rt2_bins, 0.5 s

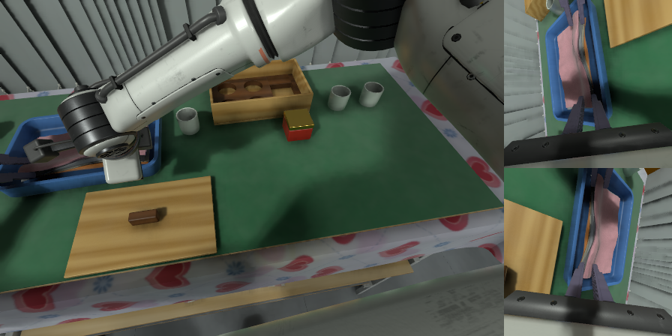R 528 155 57, 57 19 -80, 81 -2 58, 18. L 530 366 57, 55 -28 -78, -82 1 -58, 18. Base. Head -12 53. Camera 142 -16 456, 58 -13 -80, -22 -98 0

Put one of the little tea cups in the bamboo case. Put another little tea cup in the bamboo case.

0 109 121 154 128 128 128 218 110 138 155 127 128 129 218 128 128 128 128 128
